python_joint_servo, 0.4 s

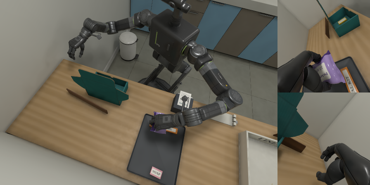R joints 45 49 -14 108 47 -68 16, 583 -319 1016, 42 7 -91, 89 15 43, 38, tips 15 20 124, 24 73 125, 6 74 125, -10 40 66, -22 39 60. L joints 81 73 -61 94 106 -73 -30, 487 365 1001, 2 -1 -100, -66 75 -3, 42, tips 15 -15 124, 23 -72 125, 6 -72 126, -10 -40 65, -21 -39 58. Torso joints 247. Base. Camera 764 433 1772, -37 -32 -87, -74 67 7
right.servo_j([0.777, 0.851, -0.238, 1.885, 0.817, -1.195, 0.284])
right.gripper.move(0.038)
right.move_thumb(0.015, 0.020, 0.124)
right.move_index(0.024, 0.073, 0.125)
right.move_middle(0.006, 0.074, 0.125)
right.move_ring(-0.010, 0.040, 0.066)
right.move_little(-0.022, 0.039, 0.060)
left.servo_j([1.418, 1.280, -1.057, 1.638, 1.843, -1.270, -0.522])
left.gripper.move(0.042)
left.move_thumb(0.015, -0.015, 0.124)
left.move_index(0.023, -0.072, 0.125)
left.move_middle(0.006, -0.072, 0.126)
left.move_ring(-0.010, -0.040, 0.065)
left.move_little(-0.021, -0.039, 0.058)
torso.move(0.247)
base.move(0.000, 0.000, 0.000)

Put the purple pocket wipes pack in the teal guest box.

right.move_index(0.024, 0.074, 0.125)
right.move_ring(-0.010, 0.040, 0.067)
left.servo_j([1.419, 1.266, -1.039, 2.035, 1.723, -1.209, -0.111])
left.gripper.move(0.037)
left.move_thumb(0.015, -0.019, 0.124)
left.move_index(0.023, -0.070, 0.125)
left.move_middle(0.006, -0.071, 0.126)
left.move_ring(-0.010, -0.040, 0.064)
